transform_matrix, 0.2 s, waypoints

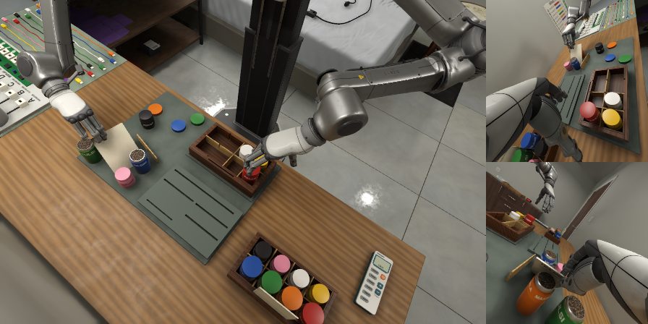R 699 -96 110, 8 43 -90, 15 89 44, 0, tips 18 45 134, 24 59 134, 7 58 133, -11 43 71. L 490 360 182, 0 0 -100, -69 72 0, 104, tips 9 10 133, 25 -112 135, 6 -113 135, -11 -113 131. Base. Camera 858 465 770, -47 -24 -85, -59 80 10
right matrix: -0.986 0.149 0.075 0.699 0.167 0.886 0.432 -0.096 -0.002 0.439 -0.899 0.110; gripper: 0.000; thumb: 0.018 0.045 0.134; index: 0.024 0.059 0.134; middle: 0.007 0.058 0.133; ring: -0.011 0.043 0.071
left matrix: -0.719 -0.695 -0.003 0.490 -0.695 0.719 -0.001 0.360 0.003 0.001 -1.000 0.182; gripper: 0.104; thumb: 0.009 0.010 0.133; index: 0.025 -0.112 0.135; middle: 0.006 -0.113 0.135; ring: -0.011 -0.113 0.131
base: 0.000 0.000 0.000

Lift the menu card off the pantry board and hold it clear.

right matrix: -0.986 0.150 0.074 0.699 0.167 0.887 0.431 -0.092 -0.001 0.437 -0.899 0.116; thumb: 0.022 0.066 0.124; index: 0.023 0.050 0.130; middle: 0.006 0.049 0.128
left matrix: -0.719 -0.695 -0.003 0.490 -0.695 0.719 -0.001 0.360 0.002 0.001 -1.000 0.183
